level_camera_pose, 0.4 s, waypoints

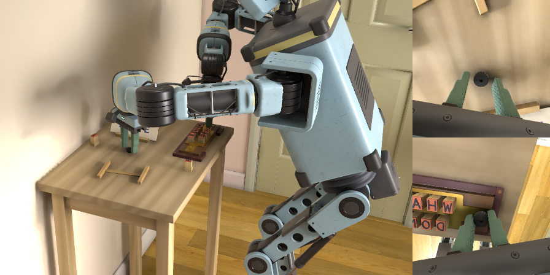R 49 824 1693, 0 100 1, -5 -1 100, 23. L -201 843 1525, -1 100 0, -69 -1 72, 38. Base. Camera 863, 2 46 89, 100 -5 0
R512706673500600501495499600023 L450711631499600500431499572038 B500500500

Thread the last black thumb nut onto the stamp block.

R512707673500600500495500600019 L450712631499600500431499572027
